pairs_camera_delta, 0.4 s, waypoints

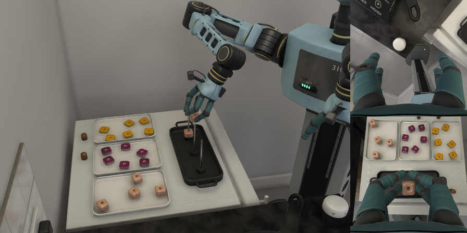R 53 -12 1191, -53 76 39, -19 -55 81, 2, tips 19 -12 127, 19 6 126, -19 20 131, -19 -21 130. L 386 64 887, 1 83 56, -71 -38 59, 112, tips 19 66 131, 19 -66 131, -19 -66 131, -19 66 131. Base. Camera 837, -1 -83 -56

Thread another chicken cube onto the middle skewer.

R: position x=+0 y=+3 z=+1 rotation rx=-0.2 ry=-0.6 rz=-0.5 grip=-1 thumb thumb_x=+0 thumb_y=+0 thumb_z=+1 index index_x=+0 index_y=+0 index_z=+0 middle middle_x=+0 middle_y=-15 middle_z=-5 ring ring_x=+0 ring_y=+14 ring_z=-5 | L: position x=+0 y=+0 z=+0 rotation rx=+0.0 ry=+0.0 rz=-0.1 | base forward=+0 left=+0 turn_left=+0.0
